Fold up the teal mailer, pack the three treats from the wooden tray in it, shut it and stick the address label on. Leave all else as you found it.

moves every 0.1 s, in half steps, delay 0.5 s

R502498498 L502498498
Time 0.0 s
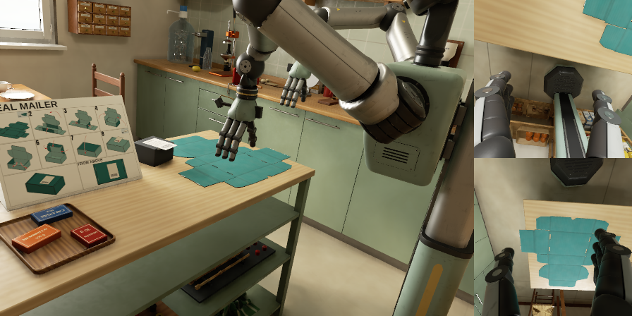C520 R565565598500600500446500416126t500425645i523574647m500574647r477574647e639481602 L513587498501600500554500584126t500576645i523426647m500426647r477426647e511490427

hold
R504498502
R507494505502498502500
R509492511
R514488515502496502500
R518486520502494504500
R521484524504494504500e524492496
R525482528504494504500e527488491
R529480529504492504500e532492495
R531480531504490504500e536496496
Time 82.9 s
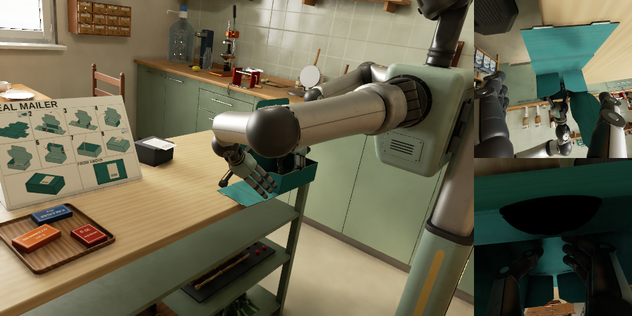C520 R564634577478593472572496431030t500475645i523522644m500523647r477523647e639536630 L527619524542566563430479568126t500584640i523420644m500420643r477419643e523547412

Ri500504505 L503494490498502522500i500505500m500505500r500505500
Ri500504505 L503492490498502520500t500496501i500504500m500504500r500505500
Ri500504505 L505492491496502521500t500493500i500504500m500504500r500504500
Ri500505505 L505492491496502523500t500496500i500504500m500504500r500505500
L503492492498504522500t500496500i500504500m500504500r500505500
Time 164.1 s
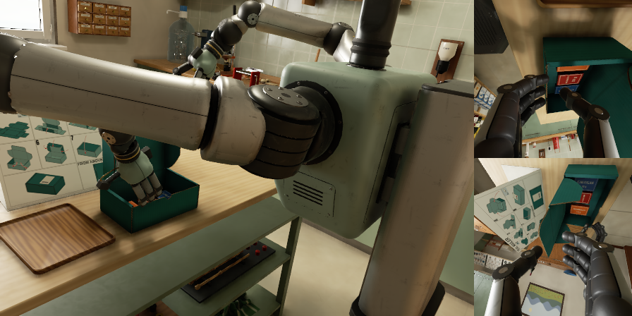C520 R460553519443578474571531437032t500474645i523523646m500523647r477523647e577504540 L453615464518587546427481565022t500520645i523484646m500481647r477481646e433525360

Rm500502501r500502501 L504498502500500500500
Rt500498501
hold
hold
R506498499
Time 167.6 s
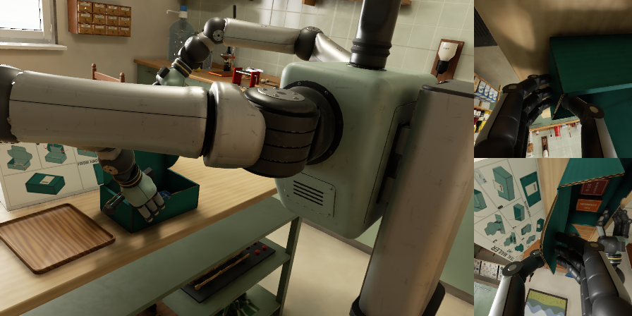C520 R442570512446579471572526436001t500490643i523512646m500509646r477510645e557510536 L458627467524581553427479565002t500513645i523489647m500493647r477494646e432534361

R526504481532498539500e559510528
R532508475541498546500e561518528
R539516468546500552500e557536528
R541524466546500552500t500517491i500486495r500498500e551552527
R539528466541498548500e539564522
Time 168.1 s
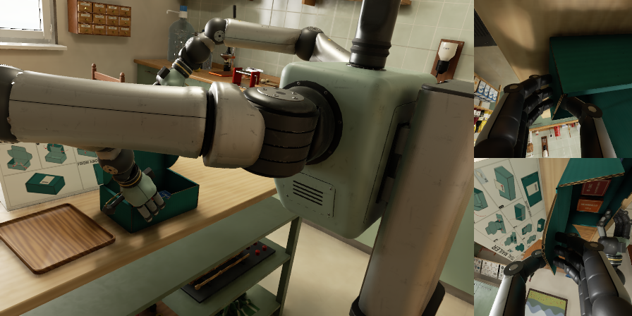C520 R442570512445579473572527436000t500492643i523511646m500508645r477505644e559511537 L458627467524581553427479565000t500509644i523491646m500494646r477496645e432534361

R533530468537498542500e526574517
R527530473534498539500e517590512
R520532482532500533500e511606507
R513534489529500531500e504626500
R511538491529500531500e499632488
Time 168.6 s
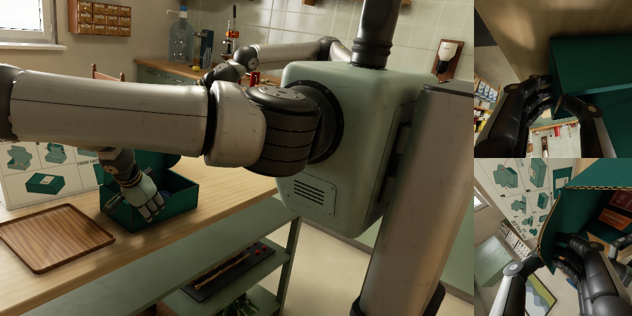C520 R450572505416554499549576456000t500490644i523512646m500507645r477503643e575517544 L458627467524581553427479565000t500509644i523491646m500494646r477496645e432534361

R506546495532500537500e491638475
R500552502537500542500i500491496m500493497r500496498e482638460
R497556506537502542500
R491552511534504539500i500495497r500492496
R497532506518502520500
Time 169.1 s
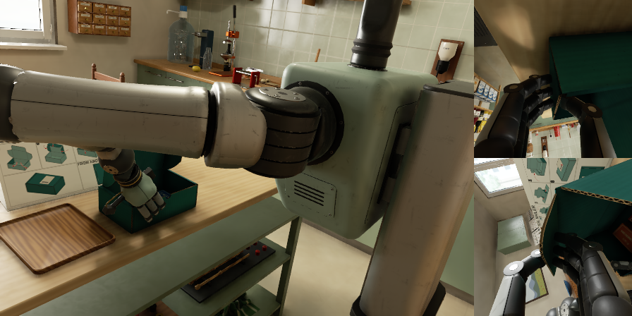C520 R456578499403521509519596482000t500490644i523509646m500507645r477504644e580541547 L458627467524581553427479565000t500509644i523491646m500494646r477496645e432534361

R510500495493502491500i500498499r500488494
R515474488473502471500
R515466488466500461500
R511466491466498461500
R509466493468500463500e521402530
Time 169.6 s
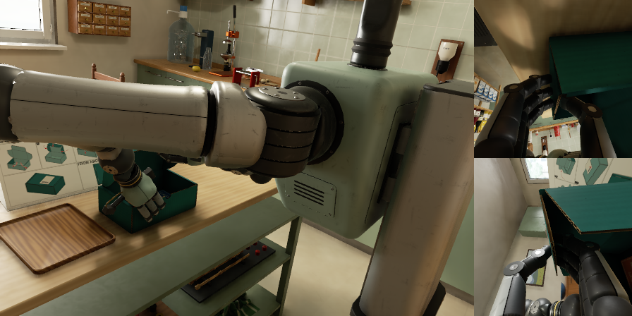C520 R455589500402484510485598513000t500491644i523504644m500506645r477508645e576571538 L458627467524581553427479565000t500510644i523491646m500494646r477496645e432534361

R506470495472500467500
R502472500475498470500
R502478500475498474500t500510495i500497499m500495498r500493497
R502486502482500478500t500502500i500499500m500499500r500499500
R502492502488500483500t500499500i500501500m500501500r500501500
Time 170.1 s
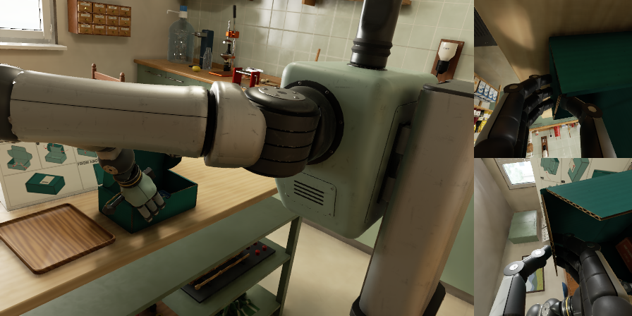C520 R457584498401508511508599493000t500491643i523505644m500507645r477508645e581559544 L458627467524581553427480565000t500509644i523491646m500494646r477496645e432534361

R502496500493500491500r500501500
R506496495t500501499i500499499m500499499r500499499
R511494491i500499500m500499500r500499500
R519488486t500499499i500502500m500502500r500502500
R526480477t500494499i500507500m500508500r500507500
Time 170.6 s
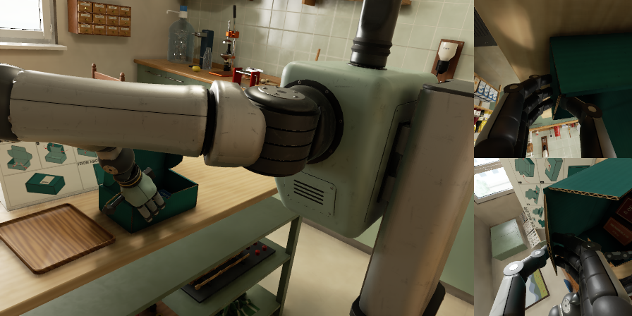C520 R458578498406534506531591472000t500490644i523506645m500507646r477508645e583540547 L458627467524581553427479565000t500509644i523491646m500494646r477496645e432534361

R535476470t500497500i500504501m500505500r500504500 Lt500489495i500507498m500508497r500504499
R544476461502500502500t500494500i500506501m500506500r500505500e502480500 Lt500498499i500501500m500501500r500501500
R542474461502502500500t500496501i500505501m500504501r500504501 Lt500501500i500499500m500499500r500499500
R525474473497504490500t500493501i500508501m500507501r500507501
R512474485492508483500t500496501i500505501m500504501r500505501 Lt500499499i500501499m500501499r500500499
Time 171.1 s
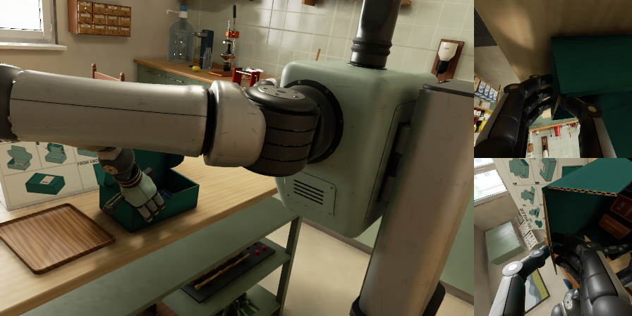C520 R459577497408538505535588469002t500489644i523507645m500508646r477509645e582536547 L458627467524581553427479565000t500509644i523491646m500494646r477496645e432534361

R507476491490510479500t500494501i500507501m500506501r500507501 Li500501499m500501499
R506474495490512479500t500496500i500503500m500503500r500504500 L499492494t500501500i500498500m500498500r500498500
R504474498492512477500t500494500i500506500m500505500r500506500 L494476485t500506500i500494500m500493500r500492501
R496476500492510477500t500497500i500502500m500502500r500502500 L491460475t500503500i500497500m500495500r500495501
R486480505492508479500t500495500i500505500m500505500r500504500 L491456469t500506500i500495500m500493500r500493501
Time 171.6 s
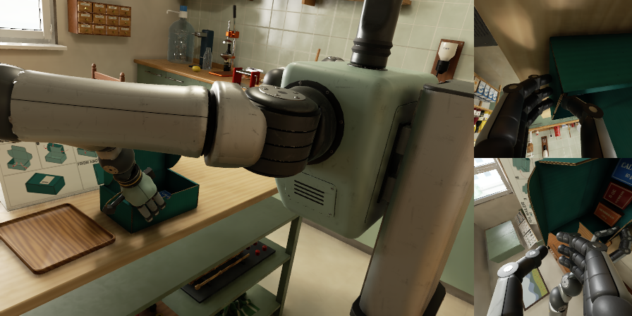C520 R469570488409540506537587468017t500482644i523516646m500517646r477517646e580528547 L458627467524581553427479565002t500511644i523489646m500492647r477495645e432534361

R479482512492508479500t500497500i500503500m500503500 L482454460498510504500t500503500i500498500m500497500
R475482515492508477500t500494500i500506500m500506500r500506500 L459452436493536513500t500506500i500495500m500494500r500492501
R473482515492506477500t500497500i500502500m500502500r500503500 L440452422490556521500t500504500m500497500r500495500e512450479
R471482515492506477500t500495500i500505500m500505500r500505500 L431458433491564525500t500506500i500494500m500494500r500493500
R473486515492506479500t500493500i500507500m500507500r500507500 L428470461495566527500t500503500i500497500m500497500r500496500
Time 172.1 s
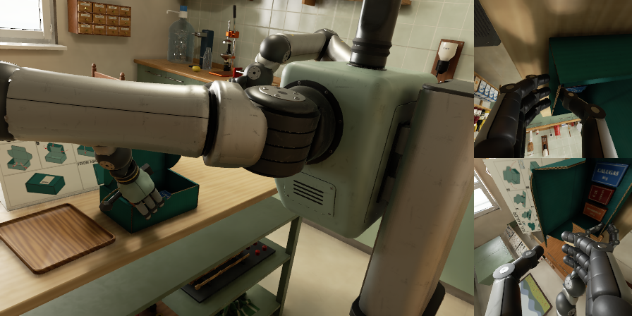C520 R469565487419558509549576457030t500475645i523523647m500523647r477524646e569509540 L456622464524581553427479565009t500515644i523486646m500488646r477490645e433532357

R475488515492506479500t500490500i500510500m500510500r500509500 L423482494499568528500t500506500i500495500m500495500r500494500
R478490516492506479500t500491500i500508500m500508500r500508500e469476473 L422492520503566526500t500504500r500497500
R478492516492506479500t500494500r500504500e470466467 L419496533503566526500t500506500i500494500m500494500r500494500e492478595
R476496519492506479500m500503500r500502500e466470465 L420496541507566525500t500504500i500497500m500497500r500497500e496486601
R470500521492504479500e460486466 L425502550508566521500t500506500i500494500m500494500r500494500e500496611
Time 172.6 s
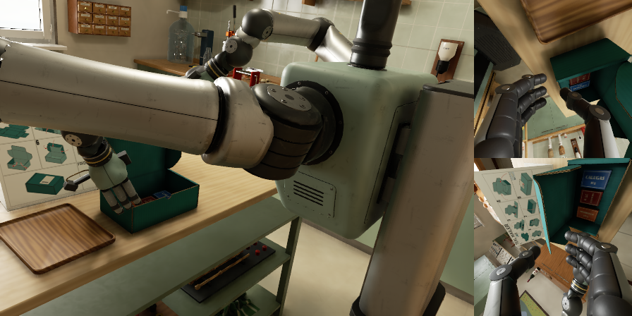C520 R463561490432573509560562449040t500470645i523528647m500528647r477529646e562503535 L446611449528586542451475584021t500520644i523481646m500482646r477483646e436522348

R468504523490504479500i500501500e454492463 L428506562512568515500t500504500i500497500m500497500r500497500e504508630
R468510525490504479500e451490457 L433512575513566509500t500506500i500494500m500494500r500494500
R470508525492502479500e453488453 L442514580515562507500t500503500i500497500m500497500r500497500
R478506520494502483500e455490454 L453510569513552507500t500505500i500495500m500495500r500495500
R487502513497502490500e468494465 L467504548509536505500t500508500i500493500m500493500r500493500
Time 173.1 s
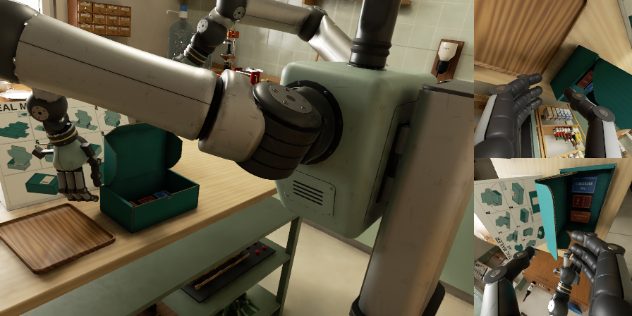C520 R455559495451587505568542440060t500460645i523538647m500538647r477538646e554496527 L421609452527593525522468592035t500528644i523474646m500475647r477475646e434515368

R496498504 L484498524506518503500t500510500i500490500m500490500r500490500
R502498500500500500500 Li500493500
R504498498500500500500
hold
hold
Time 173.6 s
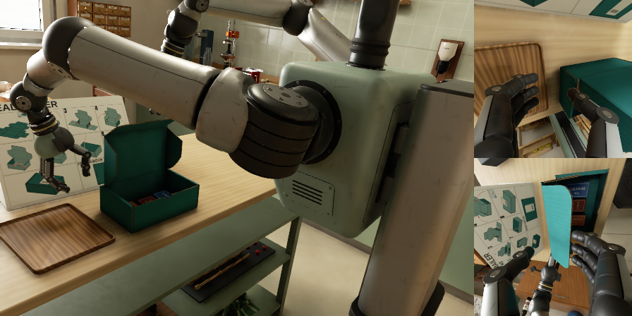C520 R446561501469595499573523435062t500460645i523539647m500539647r477539646e542493516 L404612471533593519571463560047t500534644i523468646m500469647r477469646e440520405

hold
R502498502 L506500499
R504498502
hold
hold
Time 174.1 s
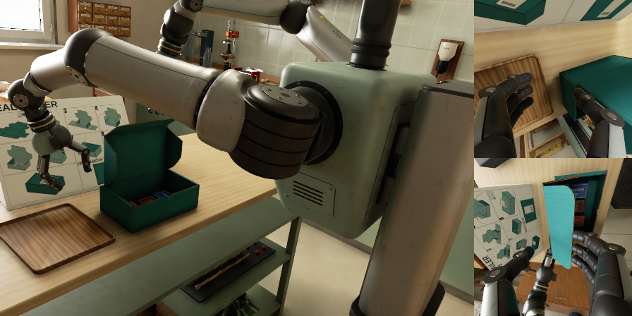C520 R446561502471596498573521435062t500460645i523539647m500539647r477539646e541492514 L401612474533593519576462553066t500543645i523459646m500459647r477459646e442523412

R493514509498500498500
R484530518495500494500
R484544518493498493500
R491546509493498493500 L506500499t500501500i500498500m500498500r500498500
R517548488493500493500 L517506512t500503500i500497500m500497500r500497500
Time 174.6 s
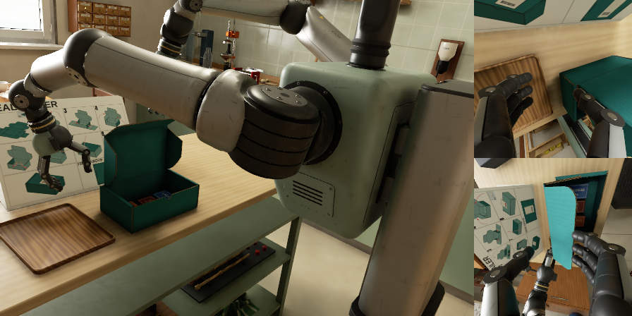C520 R446561502471596498573521435062t500460645i523539647m500539647r477539646e541492514 L402612474533593519576462553066t500543644i523459646m500459647r477459646e442523411

R543542465491500491500 L529512527t500501500i500499500m500499500r500498500
R556542456489500487500 L547520543t500504500i500496500m500496500r500496500
R554544458487500487500 L556526556t500501500i500499500m500499500r500499500
R550550459489500489500i500503500 L561530564t500504500i500496500m500496500r500496500
R546556463493500493500 L561528564t500504500i500496500m500496500
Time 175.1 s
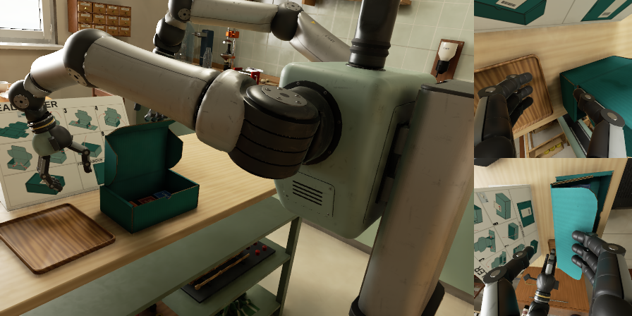C520 R442570505476597494575514435062t500460645i523539647m500539647r477539646e535498512 L402613474533593519576462553067t500543644i523459646m500459647r477459646e442523411

R542558463498500496500 L563528564500498502500
R543560465498500498500t500501500i500500501m500499500r500499500 L567528561
R535560470t500504500i500497500m500498500r500498500e506530519 L569528561500500500500
R526556479t500507500i500495500m500497500r500497500 L564528558
R515536488 L553522547
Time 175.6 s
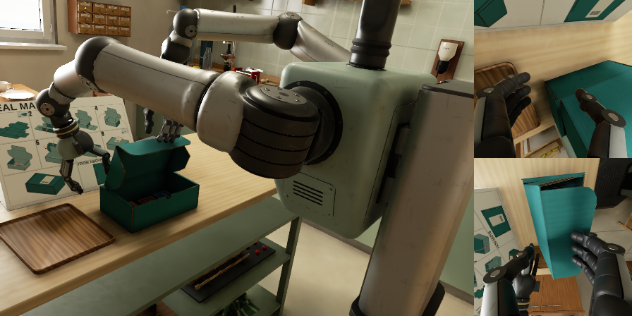C520 R454583495486598484575500434062t500460645i523537646m500539647r477539646e538504519 L413619487533593519576462553073t500546645i523455646m500455647r477455646e445527418

R506514495500500500500t500505500i500495500m500497500r500497500 L540516534
Rt500505500i500495500m500496500r500497500 L524506516
R502498498i500495500r500497500 L508500503
Rt500503500
Rt500502500i500496500r500498500
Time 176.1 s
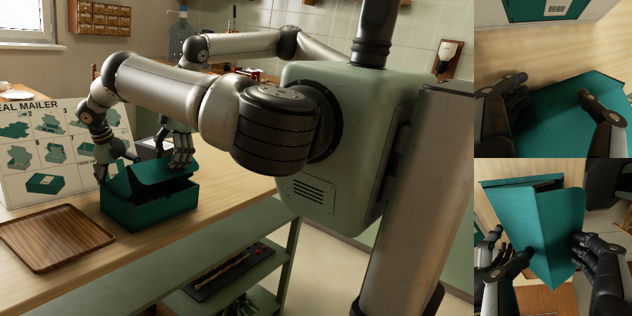C520 R464598487488598483575498434058t500462645i523539647m500538647r477537646e540512525 L430627504533593518576463554079t500549645i523452646m500452647r477453646e453533429

Rt500501500
hold
L501498494
Rt500500499r500501500 L501496494
Ri500497500
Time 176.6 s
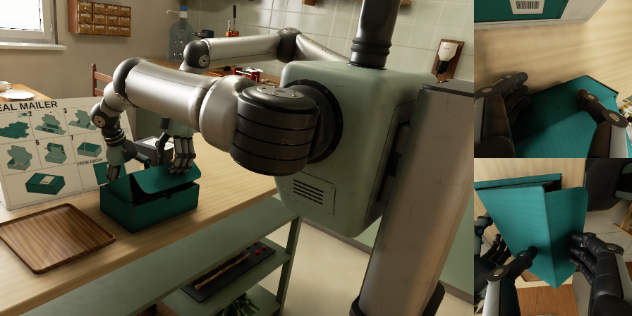C520 R464600486488598483575497434050t500466645i523536647m500533647r477533646e540513525 L435629509533593519576463554080t500549645i523452646m500452647r477453646e456536432

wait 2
R508514495511498513500t500500501i500498500m500501500
R513526491523498526500
R513522491521498526500t500498501i500500499m500502500r500502500
R506512495516498522500i500499500r500501500
R500506500516500518500i500499500r500501500
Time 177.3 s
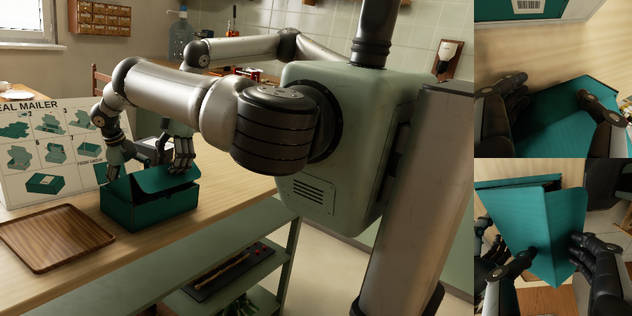C520 R464600486488598483575497434050t500465644i523536647m500533647r477533646e540513525 L435629509533593519576463553080t500549645i523452646m500452647r477453646e456535432

R496500502514500515500t500501500i500499500m500499500
R492492505509500511500t500504499i500497499m500497499r500498500
R491488507507500507500t500507499i500496500r500497500
R491486509505500506500m500497500
R489486509503500506500i500496500
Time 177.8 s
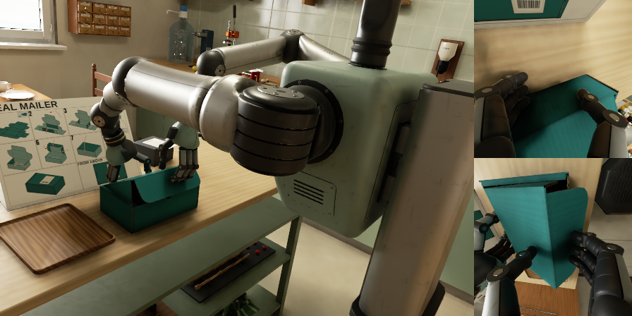C520 R466605485472596497575520437053t500464645i523536647m500534647r477534646e544514528 L435629509533593519576463554080t500549645i523452646m500452647r477453646e456535432

R489490509505500508500 Lr500499501
R493494507509500509500 Lt500501501
R496500502514500515500
R500506500514500519500
R500506500509500513500
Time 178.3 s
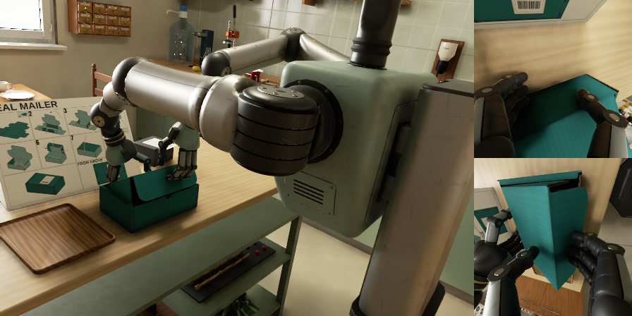C520 R464603487463593505572532438046t500469644i523537647m500532646r477532646e544512528 L435629509533593519576463554080t500549645i523452646m500452647r477452646e456535432

hold
hold
hold
R500508500505498506500 Lr500500499
R502516498509498509500 Lt500501499
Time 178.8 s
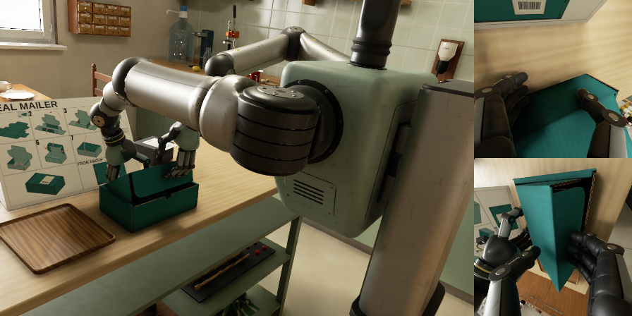C520 R462601488455589511569542441045t500470644i523537647m500533647r477532646e544512528 L435629509533593519576463554080t500549645i523452646m500452647r477452647e456535432

R508524495514500515500
R511530491518500520500e479518488
R511532489518500520500e476520486 Lr500501500
R511528489512500517500e479522488
R511518491498500498500t500499500i500497500
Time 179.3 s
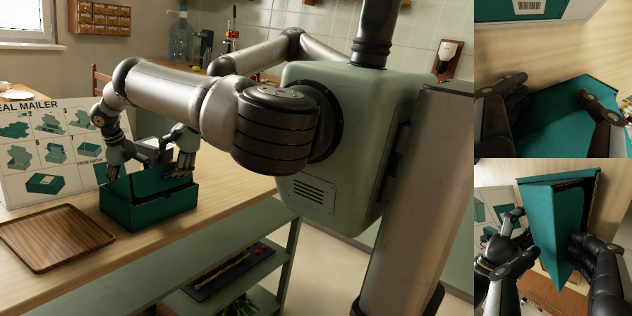C520 R462602489451586514567548443044t500470644i523536646m500533647r477532646e544512528 L435629509533593519576463554080t500549645i523452646m500452647r477452647e456535432

R511510491482500480500t500497500i500498500m500501500r500501500
R511506491470500463500t500496500m500502500r500502500 Lt500501500
R513506491463500454500t500497501i500498500
R513506489461500452500t500495501i500501500m500503500r500504500
R511508491461500456500m500502500r500502500 Lt500499500i500502500m500502500r500502500
